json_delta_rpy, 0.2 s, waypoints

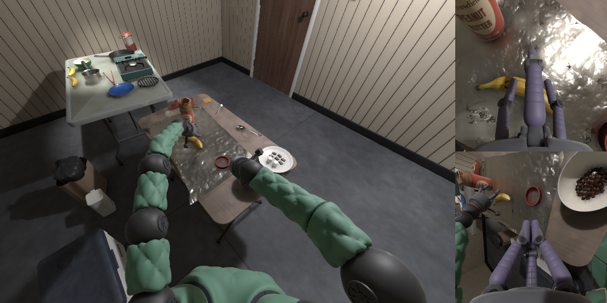R 540 21 210, 67 24 -71, -4 -93 -35, 3. L 880 286 65, 66 -11 -74, 22 -92 34, 62. Camera 54 8 844, 66 6 -75, 9 -100 0

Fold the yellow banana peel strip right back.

{"right": {"position": {"x": -0.2, "y": 0.0, "z": 0.1}, "rotation": {"roll": 0.1, "pitch": -0.2, "yaw": 0.2}, "grip": 0.07}, "left": {"position": {"x": -7.2, "y": -4.3, "z": -16.1}, "rotation": {"roll": 0.0, "pitch": -0.1, "yaw": 0.0}}}
